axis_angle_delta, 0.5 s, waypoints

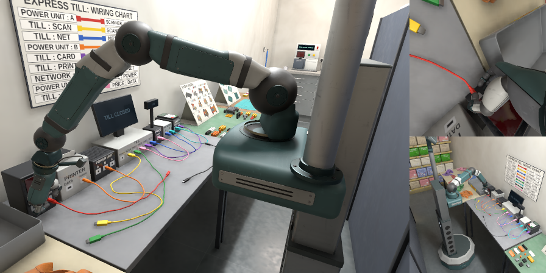R 664 195 845, 37 -50 -78, -1 84 -54, 10, tips 17 29 107, 17 65 108, 6 43 74. Base. Camera -24 630 1343, 35 -87 -36, -92 -39 5

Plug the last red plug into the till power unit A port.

position: -5.0 -1.0 4.0; rotation: -0.38 0.89 -0.26 0.3; gripper: 1.1; thumb: 0.0 -0.1 0.0; index: 0.0 0.1 0.0; middle: 0.0 0.0 0.0
base: 0.0 0.0 0.0
